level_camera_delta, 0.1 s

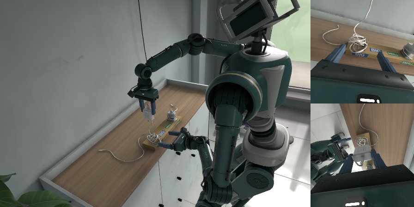R -80 573 923, 1 100 3, -85 -1 53, 53. L -3 751 916, -83 20 52, 53 1 85, 95. Base. Camera 809, -4 50 86, 100 8 0

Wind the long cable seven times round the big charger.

R496499502500515500491 L500500500
